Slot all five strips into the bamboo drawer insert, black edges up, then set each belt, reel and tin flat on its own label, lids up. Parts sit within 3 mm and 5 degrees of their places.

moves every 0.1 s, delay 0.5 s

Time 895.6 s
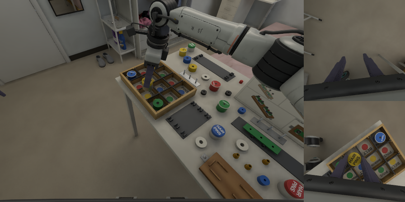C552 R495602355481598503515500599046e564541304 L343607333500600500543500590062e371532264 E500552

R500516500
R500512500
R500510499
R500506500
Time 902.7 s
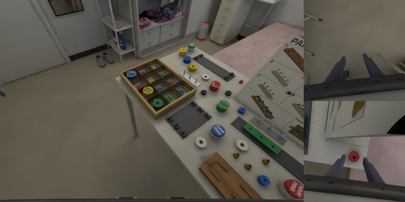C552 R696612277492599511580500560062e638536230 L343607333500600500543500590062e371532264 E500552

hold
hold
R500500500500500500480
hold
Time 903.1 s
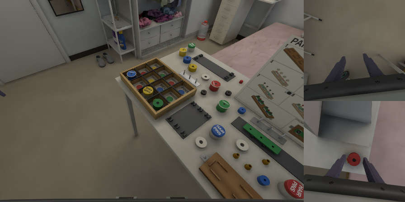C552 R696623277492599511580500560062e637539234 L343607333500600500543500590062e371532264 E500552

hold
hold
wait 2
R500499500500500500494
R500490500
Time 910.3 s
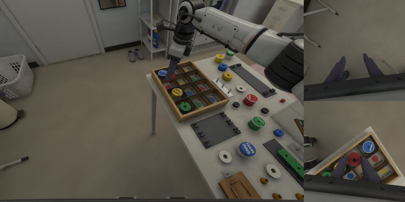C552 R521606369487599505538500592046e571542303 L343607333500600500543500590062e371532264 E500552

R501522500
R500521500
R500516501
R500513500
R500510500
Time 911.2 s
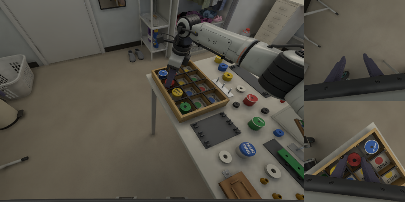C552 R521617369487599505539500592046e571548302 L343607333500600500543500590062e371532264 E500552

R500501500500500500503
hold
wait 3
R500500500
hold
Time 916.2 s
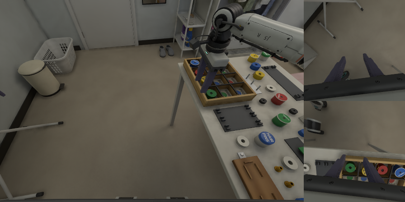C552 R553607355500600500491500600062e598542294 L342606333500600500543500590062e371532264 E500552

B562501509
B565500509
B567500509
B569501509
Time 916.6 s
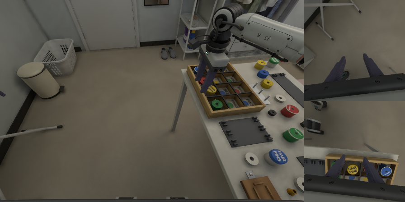C552 R553607354500600500491500600062e598542294 L342607333500600500543500590062e371532264 E500552

B570501510
B569501510
B567500509
B564500509
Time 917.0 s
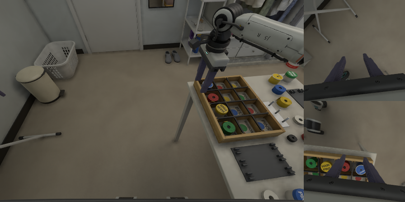C552 R553607354500600500491500600062e598542294 L343607333500600500543500590062e371532264 E500552

B561500509
B556501508
B551501507
B545500506
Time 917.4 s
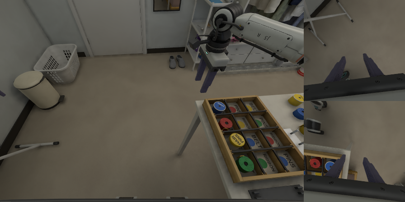C552 R553607354500600500491500600062e598542294 L343607333500600500543500590062e371532264 E500552

B538500505
B530500504
B521500503
B513500502
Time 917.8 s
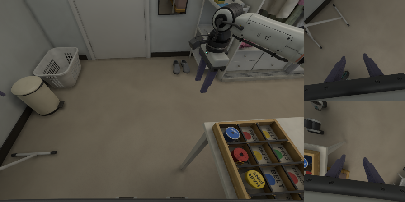C552 R553607354500600500491500600062e598542294 L343607333500600500543500590062e371532263 E500552

hold
B501500497
B500500493
R501500500 B500500487
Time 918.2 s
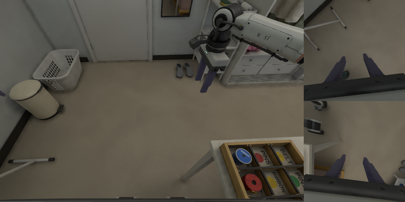C552 R553607354500600500491500600062e598542294 L343607333500600500543500590062e371532263 E500552

B501500482
B501500477
L501500501 B501500473
R501500500500501500500 B501500468
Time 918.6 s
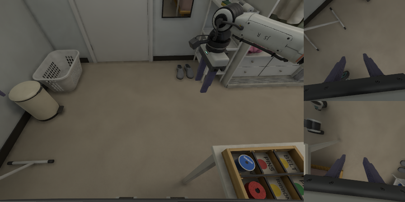C552 R553607354500600500491500600062e598542294 L343607333500600500543500590062e371532264 E500552

B501500463
B501500458
L500500501 B502500453
B502500449
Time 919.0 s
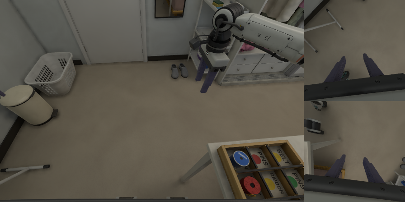C552 R553607354500600500491500600062e598542294 L343607333500600500543500590062e371532264 E500552

L501500501 B502500445
B501500441
B501500438
R501500499 B502500435
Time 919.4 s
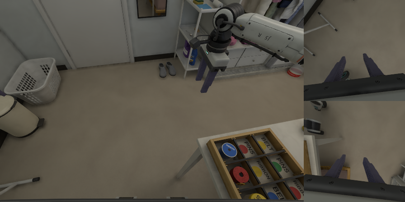C552 R553607354500600500492500600062e598542294 L343607333500600500543500590062e371532264 E500552

B502500431
B502500428
B502500425
B502500423
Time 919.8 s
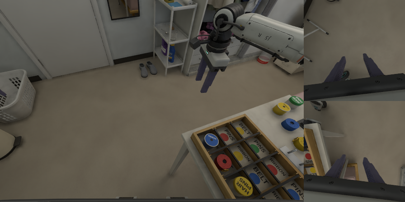C552 R553607354500600500492500600062e598542294 L343607333500600500543500590062e372532264 E500552

L501500501 B502499421
B503499419
B503500418
B502500417
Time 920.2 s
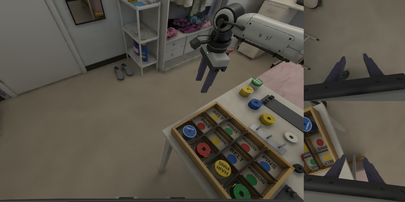C552 R554607354500600500492500600062e598542294 L343607333500600500543500590062e372532264 E500552

B502500415
B502500414
B502500415
R500500500 B502500415
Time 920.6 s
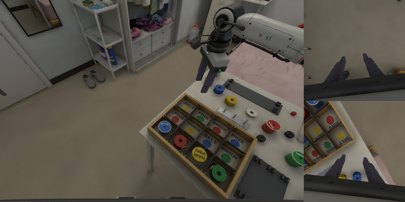C552 R553607354500600500492500600062e598542294 L343607334500600500543500590062e372532265 E500552

B503500415
B503500416
B502500417
B502499418
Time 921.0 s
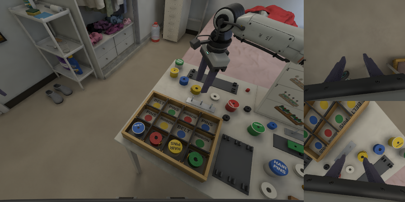C552 R553607354500600500492500600062e598542294 L343607334500600500543500590062e372532264 E500552

B502499420
B502500422
B502500424
B502500426
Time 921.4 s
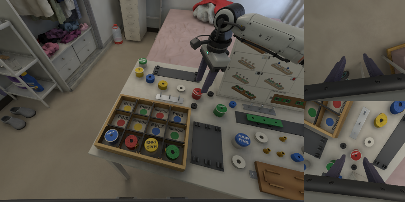C552 R554607354500600500492500600062e598542293 L343607334500600500543500590062e372532264 E500552

B502500429
L499500500 B502500432
B502500435
B502500439
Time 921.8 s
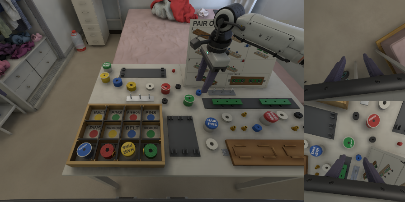C552 R554607354500600500492500600062e598542293 L343607334500600500543500590062e372532264 E500552

B502500443
R499500500 L500500499 B501500447
B501500450
B501500455
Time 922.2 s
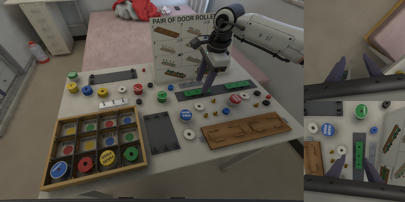C552 R554607354500600500492500600062e598542294 L343607334500600500543500590062e372532265 E500552

B501500460
L499500500 B501500464
B501500469
B501500474
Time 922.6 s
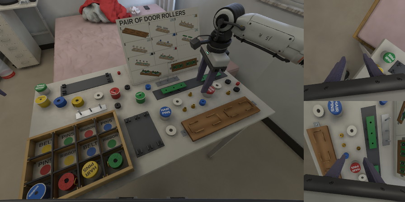C552 R553607354500600500492500600062e598542294 L343607333500600500543500590062e372532264 E500552

R499500501 B501500479
L500500499 B501500484
L499500499 B500500489
L499500499 B500500494
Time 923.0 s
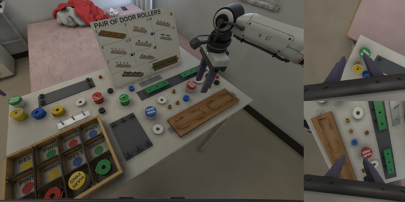C552 R553607354500600500492500600062e598542294 L343607333500600500543500590062e372532264 E500552

hold
R499500500
hold
hold
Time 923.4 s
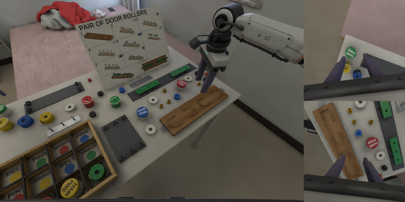C552 R553607354500600500492500600062e598542294 L343607333500600500543500590062e371532264 E500552

hold
R495500505
R488500510
R480500516
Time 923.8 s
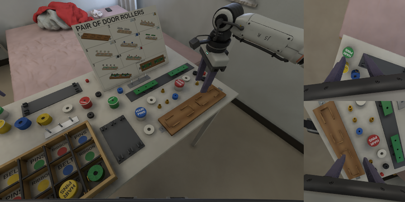C552 R553607354500600500492500600062e598542294 L343607333500600500543500590062e371532264 E500552

R475500521500499500500
R475500521
R477500519
R483500515
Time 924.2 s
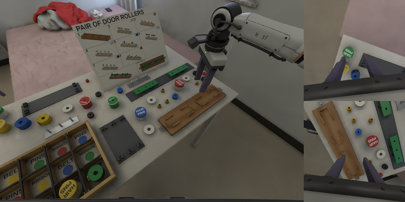C552 R551607356500600500492500600062e596542295 L343607333500600500543500590062e371532264 E500552

R488500511501499500500
R494500506
hold
hold
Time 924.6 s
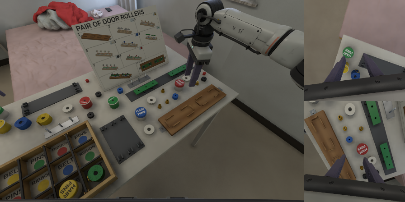C552 R541607364500600499491501600062e583541300 L343607333500600500543500590062e371532264 E500552

R498506501 L494503495
R495513502 L489509490500499500500
R494519503 L488518489
R494522503 L490524491500499500500
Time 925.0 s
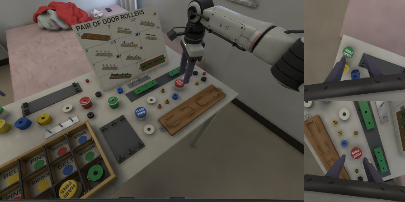C552 R537607368500600500490500600062e574541303 L343607333500600500543500590062e371532264 E500552

R496521502 L494523495
R498515501 L498517499
R500508500 L501509500
L501503500
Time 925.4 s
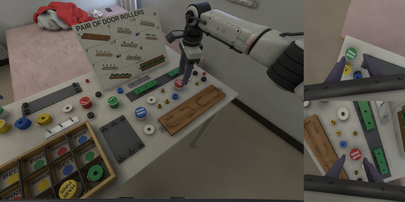C552 R535611369500600500490500600062e572542303 L340610330500600500542500591062e371533263 E500552

hold
hold
R500500500500500500480 L500500500500500500480
hold
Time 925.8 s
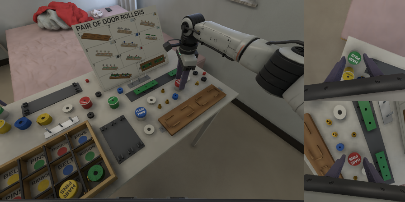C552 R534618369500600500490500600062e569546303 L338618328500600500541500591062e370537262 E500552

hold
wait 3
R500498500 L500498500
R500490500500500500495 L500490500500500500495
R500479500 L500479500
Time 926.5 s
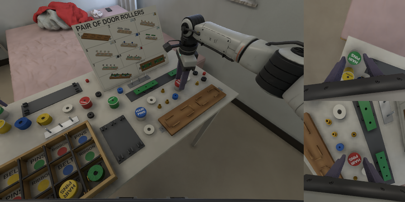C552 R534619369500600500490500600052e569546303 L338619328500600500541500591054e370537262 E500552

R499465499 L502464501
R495457496500498500500 L507456502500499500500
R484466486500491500500 L525467504500498500500
R473482476500485500500 L542484507500497500500
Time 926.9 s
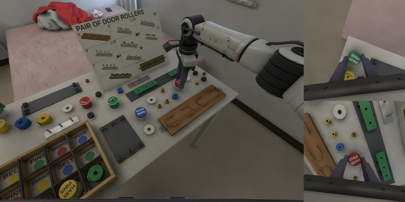C552 R534618369500600500490500600046e569546303 L338618328500600500541500591046e370537262 E500552

R467494472500482500500 L552495510499496500500
R466499471499481500500 L554499511499496499500e502496503
R466502470499481500500 L554502511500496499500e503496506
R465501470499481500500 L554502511500496499500e505496510
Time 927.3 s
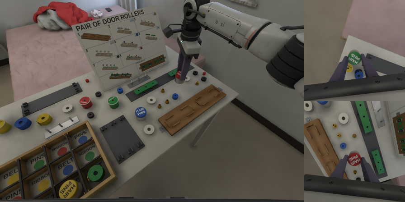C552 R532603368500600501487499599046e570539303 L340603329500600500540500592046e369532260 E500552

R465501471499481500500 L555502511500496499500
R466501471500481500500 L554501511500496499500
R466501471500482500500 L549501509500496499500
R466501471499482501500 L543501508500497499500
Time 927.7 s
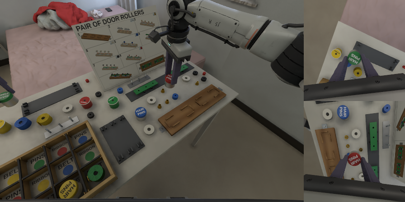C552 R518600356500600501461499592046e572538303 L363600333499600500535501594046e369530258 E500552

R466501471499481501500 L532501506500498500500
R465501471500481500500 L522501504500499500500
R465500470500482500500 L511500503
R466500471500482500500
